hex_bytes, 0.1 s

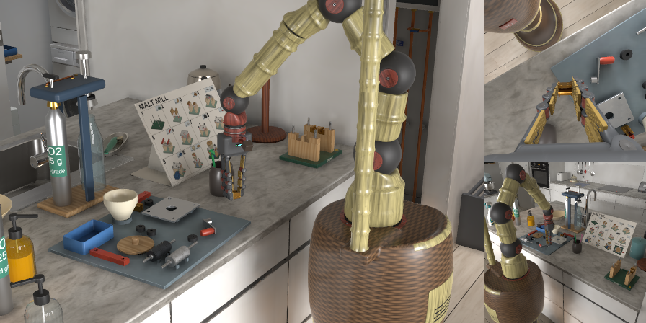R -23 882 2020, -1 100 -2, -86 -1 -51, 28. Base. Camera 990, 0 36 93, 100 0 0

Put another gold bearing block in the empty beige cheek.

73D6DA7C17F97F37B7D85800800800
